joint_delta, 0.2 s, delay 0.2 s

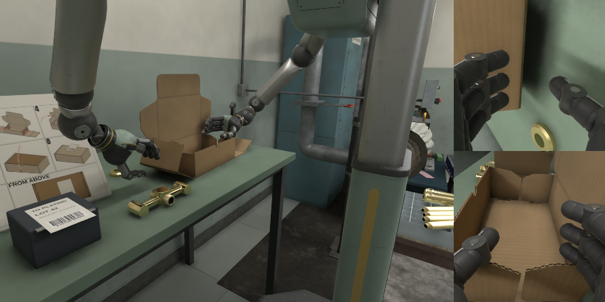R joints 42 40 -93 62 -5 62 113, 474 -101 96, 2 99 -14, 98 1 21, 58, tips 0 -39 145, 23 37 146, 0 37 147, -23 37 147. L joints 62 59 -113 77 -18 43 30, 452 274 73, 3 -79 -62, -3 62 -79, 38, tips 0 28 145, 23 -27 147, 0 -27 147, -23 -27 146. Torso joints 897. Base. Camera -155 791 336, 52 -81 -28, -84 -55 2

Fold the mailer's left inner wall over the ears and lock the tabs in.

R494488500473491515513501t500499499i500500500m500500500r500498500 L454468532501570526545502t500501500i500499500m500499500r500499500 T497 B500500500
